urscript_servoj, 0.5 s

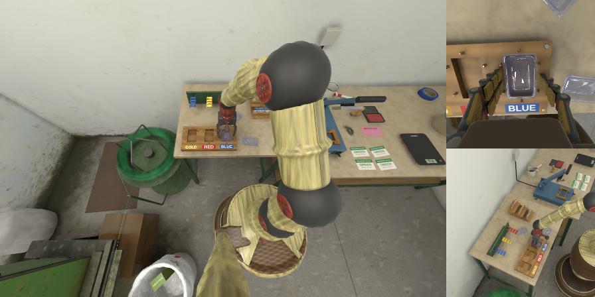R joints -14 8 32 104 0 36 19, 505 118 846, 0 0 -100, -8 -100 0, 73. Torso joints 138. Base. Camera 38 187 1608, 44 -5 -90, -10 -99 0
servoj([-0.2418, 0.1409, 0.5571, 1.8137, -0.0008, 0.6235, 0.3270])
rq_move(115)
set_torso([0.138])
set_base([0.000, 0.000, 0.0000])

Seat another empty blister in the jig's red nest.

servoj([-0.2265, 0.1298, 0.5295, 1.7961, -0.0057, 0.6741, 0.2548])
rq_move(105)
set_base([0.000, 0.000, 0.0001])
